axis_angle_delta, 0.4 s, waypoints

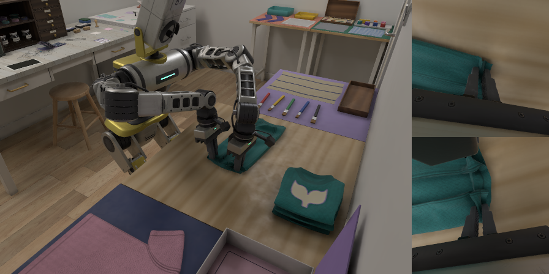R 395 -69 18, 20 1 -98, 8 -100 0, 9. L 498 -62 17, -6 0 -100, 7 -100 0, 9. Base. Camera 909 -738 660, -53 64 -56, 77 64 1

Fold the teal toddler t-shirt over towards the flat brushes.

right position: 0.1 -0.6 0.3; rotation: -0.94 0.35 0.01 1.5; gripper: 0.6
left position: 0.0 -0.6 0.3; rotation: -0.88 0.40 -0.24 1.8; gripper: 0.6
base: 0.0 0.0 0.0
